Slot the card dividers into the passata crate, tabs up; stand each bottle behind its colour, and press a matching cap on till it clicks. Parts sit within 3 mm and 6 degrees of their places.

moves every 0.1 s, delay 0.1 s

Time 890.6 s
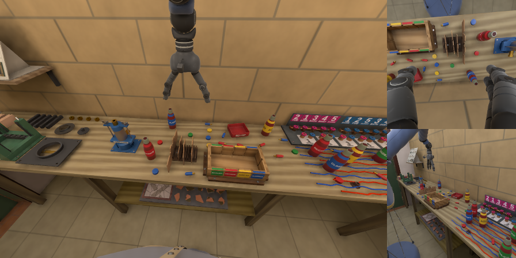C543 R490576385501600499402501521152t500408677i515590678m485590678e582464328 E513543

Re501492510
Re501492510
Re501492510
Re501492510
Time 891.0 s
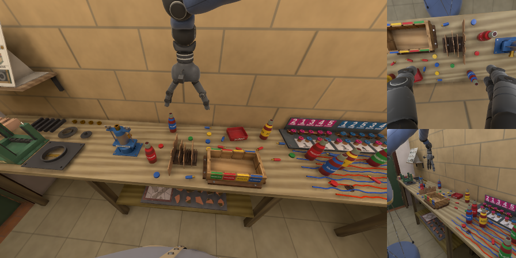C543 R490585385501600499402501521152t500408677i515590678m485590678e583469331 E513543

Re501492510
Re501492510
Re500492510
Re500492510
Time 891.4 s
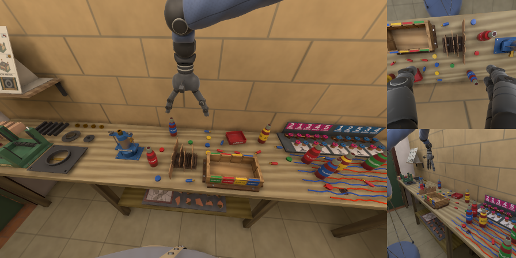C543 R490594384501600499402501521152t500408677i515590678m485590678e583473335 E513543

Re500493510
Re500493509
Re500493509
Re499493509
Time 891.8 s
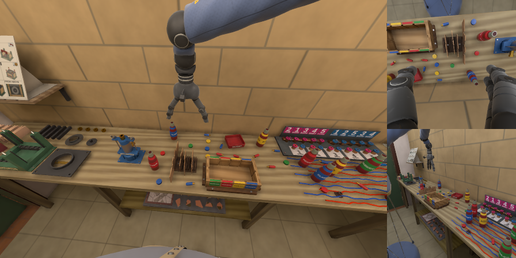C543 R490604384501600499402501521152t500408677i515590678m485590678e583478339 E513543

Re499493509
Re499494509
Re499494509
R498499500e499493509
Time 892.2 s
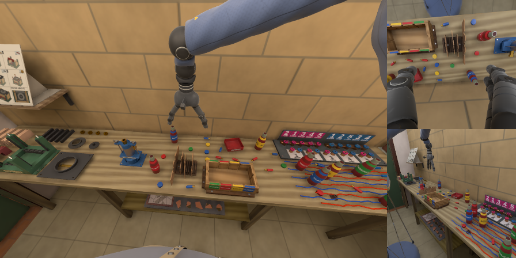C543 R490613384501600499402501521152t500408677i515590678m485590678e582484342 E513543

Re498493509
R499499499e498493508
Re499494508
Re499494508
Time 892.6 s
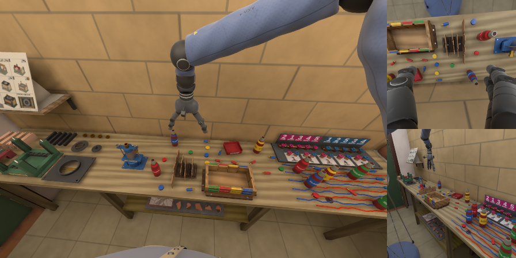C543 R490622384501600499402501521152t500408677i515590678m485590678e581489345 E513543

Re498494508
Re498494508
Re498494508
Re498494508
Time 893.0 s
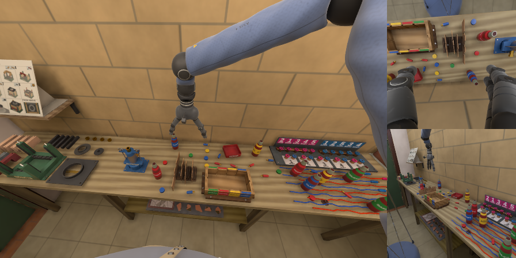C543 R490631384500600499402501521152t500408677i515590678m485590678e581495348 E513543

Re498495507
Re498496506
R498498499e498497505
Re498497504
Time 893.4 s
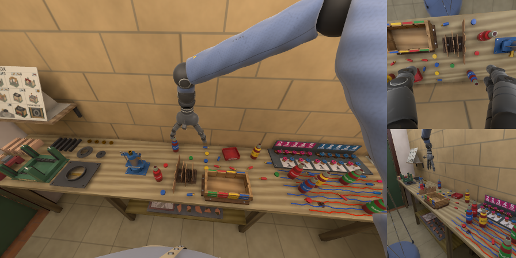C543 R490639384500600499402501521152t500408677i515590678m485590678e580500351 E513543

Re499498504
R499499499e499499504
Re499499503
Re499499503
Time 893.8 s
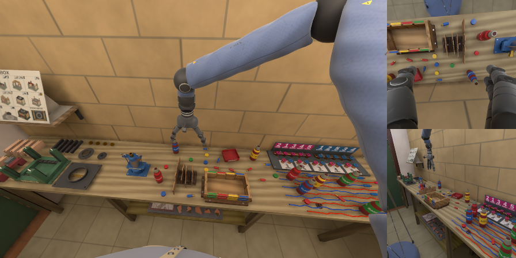C543 R490644384500600499402501521152t500408677i515590678m485590678e579503352 E513543

hold
hold
Re499501502
hold
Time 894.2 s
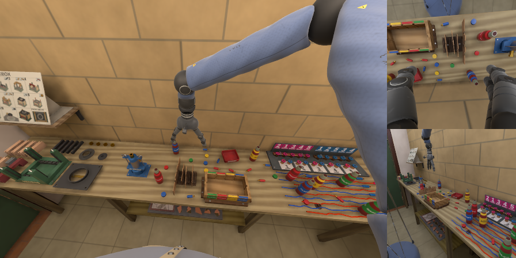C543 R490646384500600499402501521152t500408677i515590678m485590678e579504353 E513543

hold
hold
hold
hold
R499493499t500504500i500496500m500496500
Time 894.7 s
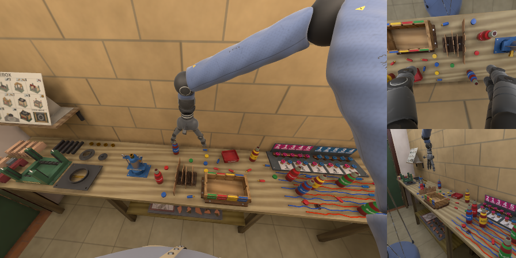C543 R490647384500600499402501521152t500408677i515590678m485590678e579505353 E513543

R498487499t500512500i500488500m500488500
R497483497
R494485495t500510499i500490499m500490499
R491499492t500508499i500490499m500490499
